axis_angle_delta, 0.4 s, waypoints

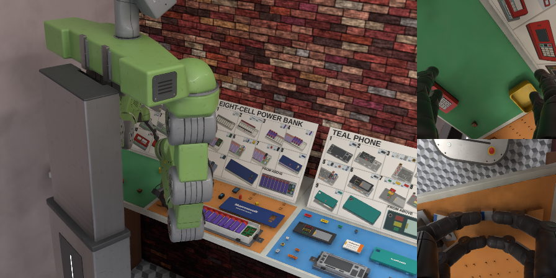R 266 106 7, 14 3 -99, -15 99 1, 11, tips 18 -13 131, 18 14 131, -18 7 131, -18 -7 131. L 338 456 111, 0 0 -100, 92 -39 0, 126, tips 18 74 147, 18 -74 147, -18 -74 147, -18 74 147. Base. Camera -628 -1095 1029, 58 68 -45, 77 -64 4

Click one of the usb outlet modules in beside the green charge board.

right position: 0.0 0.0 0.0; gripper: 0.0; thumb: 0.0 0.5 -0.3; index: 0.0 -0.7 -0.4; middle: 0.0 -0.6 -0.4; ring: 0.0 0.6 -0.4
base: 0.0 0.0 0.0
